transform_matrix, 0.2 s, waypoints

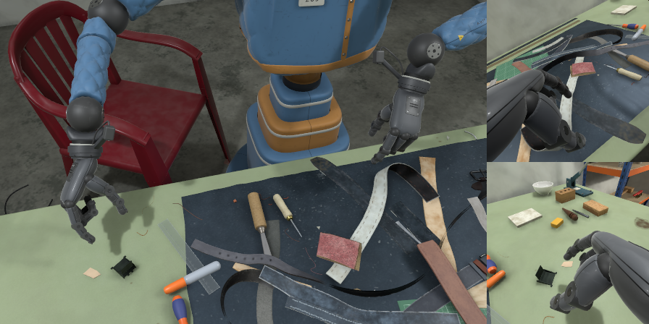R 543 -614 85, 44 38 -81, 55 -83 -9, 44, tips 17 5 124, 27 88 126, 6 43 74, -13 40 66. L 501 -5 115, -13 -31 -94, -97 23 6, 44, tips 17 -5 123, 27 -88 125, 6 -43 75, -13 -40 66. Camera 1084 -437 813, -65 14 -75, 23 97 -2
right matrix: 0.706 0.552 0.444 0.543 0.410 -0.829 0.380 -0.614 0.578 -0.086 -0.811 0.085; gripper: 0.044; thumb: 0.017 0.005 0.124; index: 0.027 0.088 0.126; middle: 0.006 0.043 0.074; ring: -0.013 0.040 0.066
left matrix: -0.196 -0.972 -0.128 0.501 -0.922 0.228 -0.314 -0.005 0.334 0.056 -0.941 0.115; gripper: 0.044; thumb: 0.017 -0.005 0.123; index: 0.027 -0.088 0.125; middle: 0.006 -0.043 0.075; ring: -0.013 -0.040 0.066

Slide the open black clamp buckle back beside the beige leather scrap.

right matrix: 0.704 0.553 0.445 0.521 0.406 -0.828 0.387 -0.616 0.583 -0.092 -0.807 0.104; gripper: 0.045; thumb: 0.017 0.004 0.124; index: 0.027 0.088 0.125
left matrix: -0.196 -0.972 -0.128 0.501 -0.922 0.227 -0.314 -0.005 0.334 0.056 -0.941 0.116; thumb: 0.017 -0.004 0.124; index: 0.028 -0.087 0.125; middle: 0.006 -0.043 0.076
